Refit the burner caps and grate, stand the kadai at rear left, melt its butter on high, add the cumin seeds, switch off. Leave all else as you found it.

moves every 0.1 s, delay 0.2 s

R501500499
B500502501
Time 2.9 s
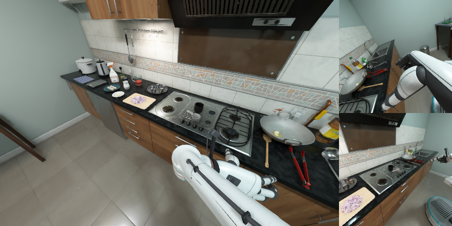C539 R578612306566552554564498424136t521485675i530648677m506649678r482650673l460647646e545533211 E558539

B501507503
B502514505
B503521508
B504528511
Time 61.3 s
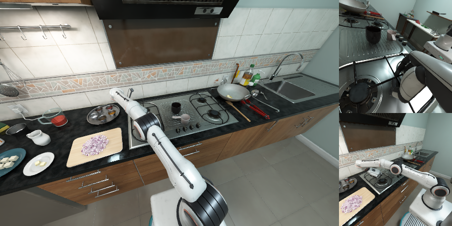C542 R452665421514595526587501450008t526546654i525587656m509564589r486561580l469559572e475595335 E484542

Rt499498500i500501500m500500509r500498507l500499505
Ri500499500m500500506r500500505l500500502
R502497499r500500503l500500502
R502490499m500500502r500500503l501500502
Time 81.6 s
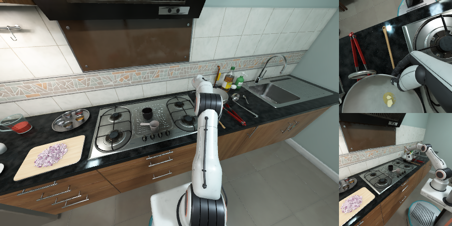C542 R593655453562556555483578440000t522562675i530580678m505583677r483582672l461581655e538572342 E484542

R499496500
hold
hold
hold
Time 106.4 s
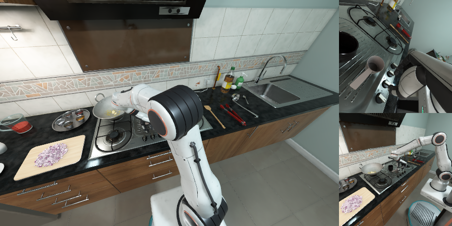C542 R471648375502599486596502527025t521534676i521598678m509562605r486557594l470556584e501542299 E484542

hold
hold
hold
hold
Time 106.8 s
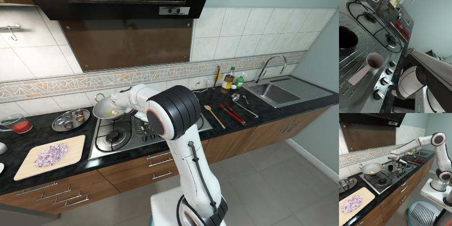C542 R470648373503599484596502527025t521534676i521598678m509562605r486557594l470556584e501542299 E484542

hold
R501500500
hold
hold
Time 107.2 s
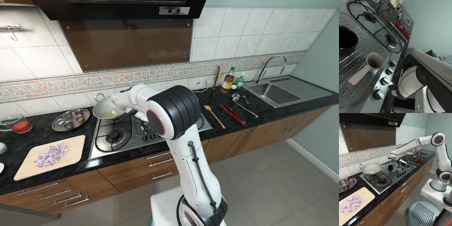C542 R470648374503599484596502527025t521534676i521598678m509562605r486557594l470556584e501542299 E484542

hold
R502505499t500505500i500495500
R502510500500499500500
R502513500t500504500i500494500
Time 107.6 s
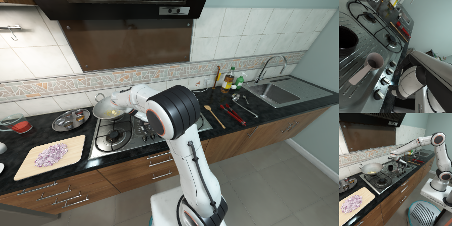C542 R470649374503599484596502527023t521535676i521598678m509562605r486557594l470556584e500542300 E484542

R501512499t500504500i500494500
R501512499
R501511499t500504500
R501509499t500502500i500496499
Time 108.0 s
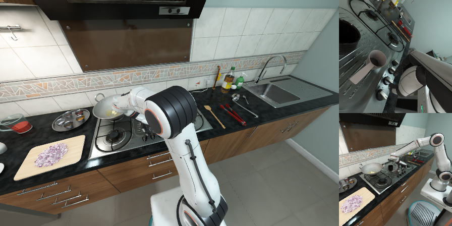C542 R470655374503599484596502528014t521541676i522590678m509562605r486557594l470556584e499544301 E484542

R501506499t500506499i501492498m500500497r500500497l500500498
R501503499t500501500i500499500m500501500r499500500l501500500
Ri499504501m500500501r500500501l500500501
Ri499505501
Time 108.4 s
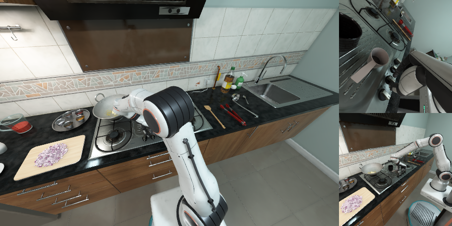C542 R470658373503599484596502528006t522545676i522585677m509562604r486557592l470556583e498544302 E484542

Rt500501500i500498500
Rt500505500i501495500
hold
Rt499504500i500495500
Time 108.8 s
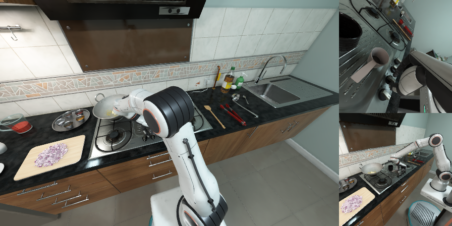C542 R470658373503599484596502528007t522546676i522586678m509562605r486557594l469556585e498544302 E484542

Rt500504500i500495500
Rt500504500i500495500
Rt500504500i500500499
R501499500500499500500t500502499i501495498
